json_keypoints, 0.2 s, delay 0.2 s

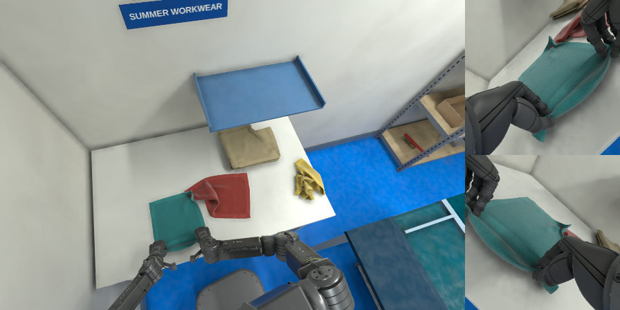R 417 39 27, 0 9 -100, 100 -3 -1, 3, tips 13 28 105, 18 42 105, 4 45 106, -10 39 102, -24 40 92. L 437 199 28, -1 -5 -100, -97 26 0, 6, tips 15 -24 106, 18 -41 105, 3 -43 106, -11 -38 103, -24 -40 92. Base. Camera 213 36 1214, 40 -25 -88, -43 -90 6
{"right": {"points": [416.8, 27.7, 146.7, 405.1, 39.2, 27.3, 428.0, 38.4, 27.2], "thumb": [13.0, 28.0, 105.4], "index": [17.6, 41.9, 105.4], "middle": [3.8, 45.1, 106.1], "ring": [-10.5, 38.9, 102.1], "little": [-23.6, 40.1, 91.8]}, "left": {"points": [438.3, 205.4, 147.6, 424.4, 202.5, 27.7, 449.2, 195.9, 27.8], "thumb": [14.7, -23.6, 105.8], "index": [18.2, -40.9, 105.1], "middle": [3.2, -43.0, 105.6], "ring": [-10.9, -38.3, 102.6], "little": [-23.6, -39.7, 92.0]}, "base": [0.0, 0.0, 0.000]}

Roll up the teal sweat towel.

{"right": {"points": [450.5, 19.7, 161.2, 419.9, 36.1, 45.9, 439.6, 35.3, 42.3], "thumb": [13.7, 46.1, 99.6], "index": [17.0, 34.6, 102.5], "middle": [3.2, 40.8, 104.3], "ring": [-10.3, 38.6, 101.8], "little": [-23.3, 40.9, 91.8]}, "left": {"points": [471.8, 200.5, 162.8, 440.2, 200.8, 46.6, 459.2, 195.9, 43.1], "thumb": [13.7, -43.4, 100.0], "index": [16.9, -32.8, 102.3], "middle": [3.5, -39.2, 103.8], "ring": [-10.8, -38.8, 102.6], "little": [-23.4, -40.1, 92.0]}, "base": [-0.1, 0.0, 0.000]}
